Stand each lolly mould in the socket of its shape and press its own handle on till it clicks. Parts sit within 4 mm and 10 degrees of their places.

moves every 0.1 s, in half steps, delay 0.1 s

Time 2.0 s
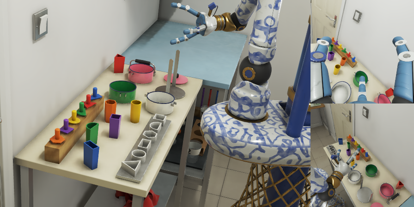C527 R534637681407507465466509593142t500418647i571541647m429541647e604572649

hold
R490502513501500498500t500506500i495497500m505497500
R475508535504500495500t500512500i490494500m510494500
R459518561509502489500t500511500i490494500m510494500
R447530579517504481500t500509499i491495499m509495499
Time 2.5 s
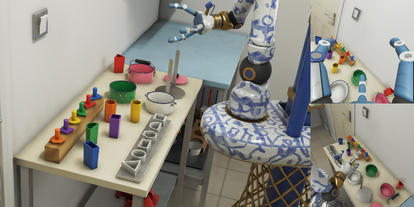C527 R529639687407512465466507594127t500429647i562536647m438536647e598573653

R440538589523506473500t500506500i491495500m509495500
R437542590528506467500t500505500i490495500m510495500
R437544590533506462500t500506500i490494500m510494500
R437546590536506459500t500507500i490494500m510494500
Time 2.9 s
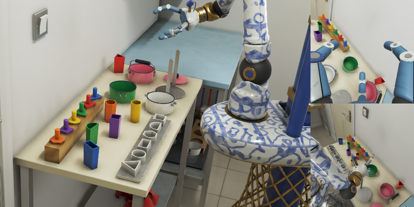C527 R516648706412539472468496595105t500436647i551530647m449530647e586576660

R437548590539506458500t500508500i490494500m510494500
R436548588539506456500t500508500i490494500m510494500
R436548588541506453500t500508500i490494500m510494500
R437550586541506453500t500508500i490494500m510494500
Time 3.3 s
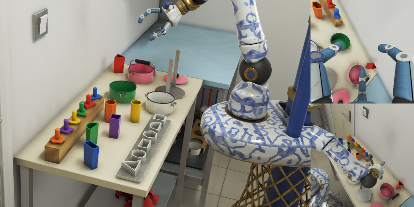C527 R504659725429570489467481592081t500446647i539523647m461523647e572581663

R437552586540504455500t500509500i490494500m510494500
R436554588538502454500t500510500i495497500m505497500e397564509
R437556586538502456500t500512500i496498500m504498500e392578511
R436560583534502458500t500512500e399592516
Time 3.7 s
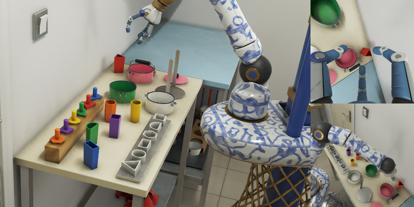C527 R492671744456589510459470586060t500458647i531518647m469518647e552594666

R439564582532502464500t500503499i492496498m508496498e408604529
R441568583527502468500t500511497i483490494m518490494e423616540
R451566570521500477500t500503499i497498499m503498499
R465562552514500484500t500502501i505503502m495503502
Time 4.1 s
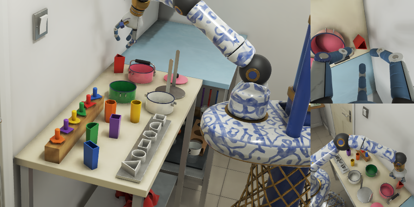C527 R480685760477594527451465580035t500468645i520511644m481511644e536616675

R481542533
R492520514
Rm497501500
R500498500502500501500
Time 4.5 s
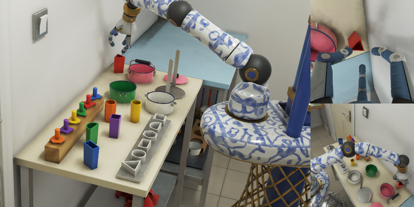C527 R478690765480594529450465579051t500466647i529517647m471517647e534623678

Rt500501500i499499500m501499500
R500508504t500505500i495497500m505497500
R499522506t500505500
R499542508t500503500i499499500m502499500
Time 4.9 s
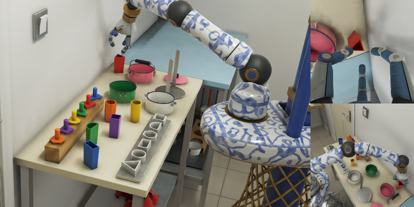C527 R478692765480593530450464579044t500470647i526515647m474515647e534625679

R498558504t500507498i491495497m509495497
R502560501t500501500i498499500m501500500
R500552500t500505499i493496498m507496498
R500534500t500499501i503502501m497502501
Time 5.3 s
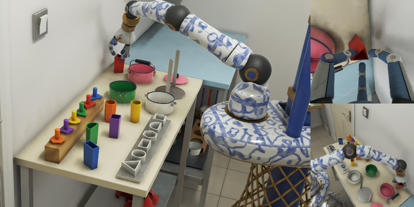C527 R477704766480593530450464579035t500474646i521512646m478512646e532629680

R500514500m498501501
hold
Rt500499500
Rt500501500i500499500m501500500
R502500501500502500500t500505500i496497500m504497500
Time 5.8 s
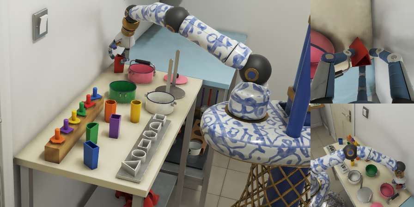C527 R477706766480593530450464579038t500473647i524514647m477513647e532630680

R502502501
R500502500t500505500i496498500m504497500
Rt500505500i495498500m505498500
Rt500505500i495498500m505498500
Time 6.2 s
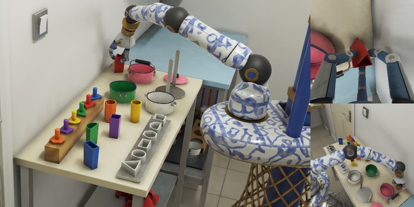C527 R477706766480593530451464580028t500479647i520511647m481511647e532630680

Rt500502499i498499499m502499499
Rt500504498i494496497m506496497
Rt500505497i492495496m508495496
Rm507496496
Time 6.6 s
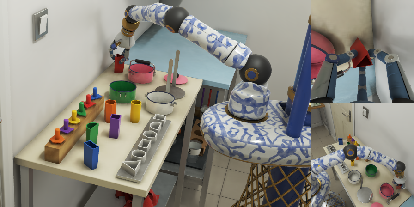C527 R477706766480593530451464580026t500480647i519511647m482510647e532630680

Ri493496497
Rm506496497
hold
hold
R501480498
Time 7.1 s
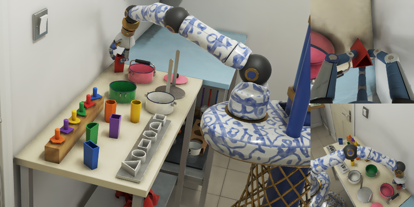C527 R477706766480593530451464579026t500480646i519510647m482510646e532630680

R501450494
R503422475500498500500
R506406448501494498500e505432445
R510410419499490497500e509420423
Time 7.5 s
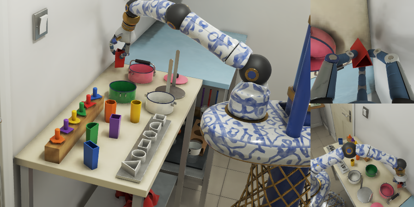C527 R478695763480593530450464579026t500480646i519510647m482510646e533620674

R513424398499488497500e516416411
R516444387497488497500e525420406
R518458378497486497500e531428407
R517470376497486497500
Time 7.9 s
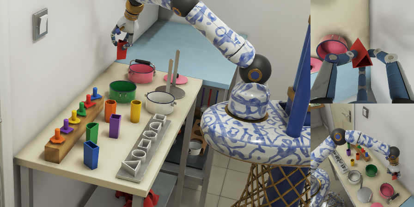C527 R481680741479594528443465574026t500480646i519510646m482510646e538603655

R517478374497484497500
R518482372497484497500
R517488370497482497500
R516492371497482497500
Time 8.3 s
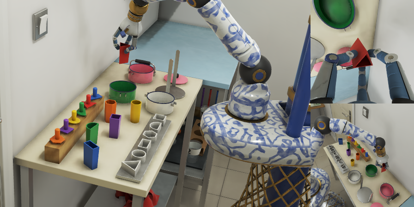C527 R484676715477594524434466568026t500480646i519510646m482510646e550591638

R516496371497480497500e556466440
R518500372497480497500
R517502370497480497500
R517504370497480497500
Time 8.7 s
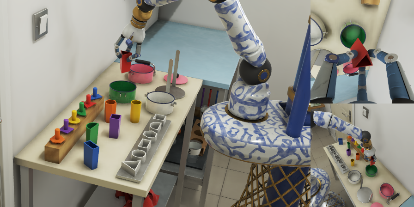C527 R488676688475595520425468558026t500480646i519510646m482510646e563584627

R518506372497480497500
R518508372496480498500
R518510372496480498500e551488470
R517512374498480499500e544492470
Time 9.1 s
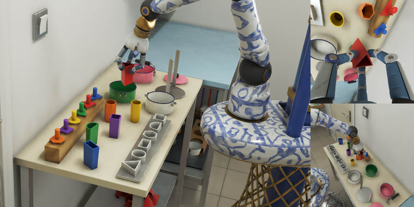C527 R491677661473595514417470547026t500480646i519510646m482510646e575580620

R516514371498480499500e541494472
R517514374497480501500e538496475
R517514374497480501500
R517516374498480499500
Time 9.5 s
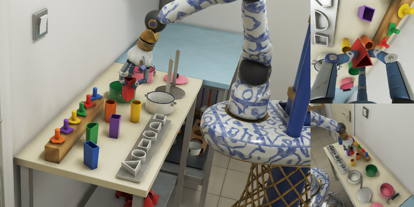C527 R495680634471595510411470535026t500480646i519510646m482510646e583579614

R517518374498482499500
R517520374497482501500
R517520374497484501500
R517522374499484502500e517522448
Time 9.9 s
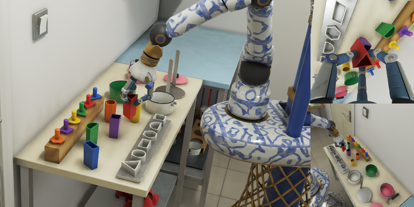C527 R498684607470595505408469523026t500480646i519510646m482510646e587582606

R518524377499486502500e517528444
R518526377497488501500m505496498
R517528376497488501500
R514528390
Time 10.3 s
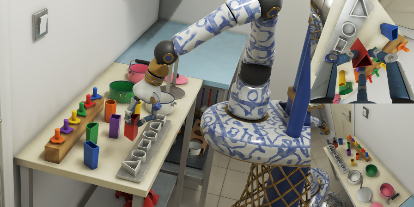C527 R502689581469595502406469514026t500479646i519510646m482510646e590589594

R512528409500494500500
R508520442
R503510475
R502502496497500501500
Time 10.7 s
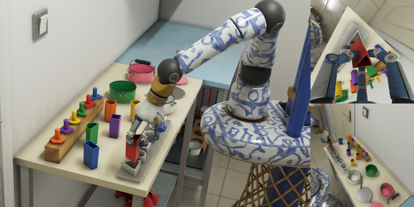C527 R504694565468595502406468511026t500479646i519510646m482510646e590594587

hold
hold
hold
hold
hold
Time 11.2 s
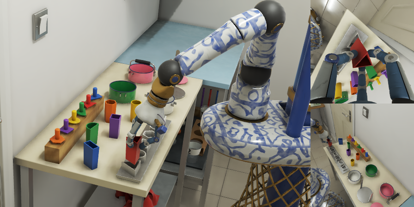C527 R504694565468595501406468511026t500479646i519510646m482510646e590594587

R497498501
hold
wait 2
R502510501501498498500
R503522499
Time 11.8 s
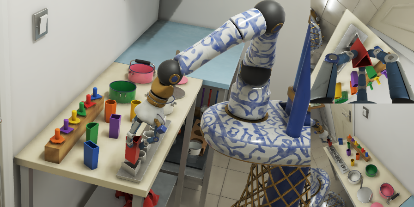C527 R504694565468595501406468511026t500479646i519510646m482510646e590594587

R501532498
R500536500
R499536502
R500530500
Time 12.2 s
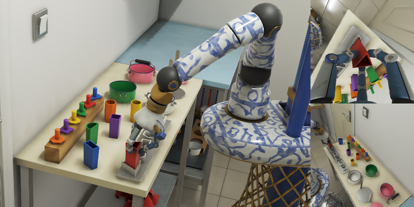C527 R504701565469595501406469510026t500479646i519510646m482510646e587597585

R500518500
R500506500
hold
hold
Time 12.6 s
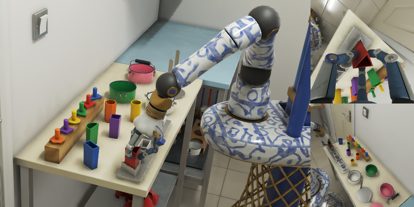C527 R504704564469595501406469510026t500480646i519511647m482510646e587597584

Rt500502499i497498499m503499499
R500500500t500499500i500499500m501500500
R500498500i501500500m499500500
Rt500498500i501501500m498501500
R499496502t500498500i502501500m498501500
R499492502t500497500i502501500m497502500
R499470502t500491500i507504500m493504500e514492504
R500448509502498501500t500486500i512507500m489507500
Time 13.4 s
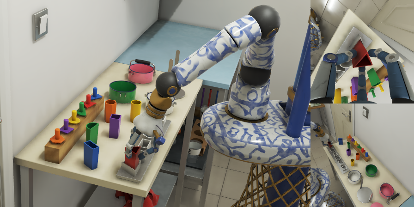C527 R504703565469595501405469510032t500476646i521512647m479511647e588596585

R501436542504496500500t500487500i511507500m489507500
R498436582506492501500t500491500
R495450614510488502500i504502500
R496470625514484502500
